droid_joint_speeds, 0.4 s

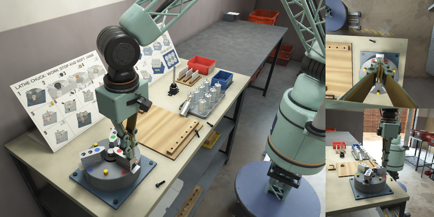R joints -60 42 84 0 54 -116, 474 755 159, 0 0 -100, 8 100 0, 0. Torso joints 77. Base. Camera 94 1133 701, 45 -67 -58, -83 -56 1

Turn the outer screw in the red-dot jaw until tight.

[0.00, 0.00, 0.00, 0.00, -0.01, -1.26, 1.00, 0.000, 0.000, 0.000, 0.000]
